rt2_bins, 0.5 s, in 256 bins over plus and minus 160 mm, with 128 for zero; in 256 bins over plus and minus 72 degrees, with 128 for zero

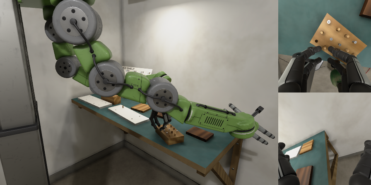R 767 -336 144, 87 37 -32, 20 -87 -45, 126, tips 18 -101 127, 18 102 129, -18 102 129, -18 -102 129. L 494 -39 61, 0 0 -100, 41 -91 0, 16, tips 18 16 146, 18 -16 146, -18 -16 146, -18 16 146. Base. Camera -33 -742 503, 47 84 -28, 87 -49 0

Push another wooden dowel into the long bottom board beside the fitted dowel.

0 128 128 128 128 128 128 0 128 128 128 128 128 128 128 128 128 128 128 128 128 128 122 128 128 128 224 128 127 128 128 128 128 128 128 128 128 128 128 128 128 128
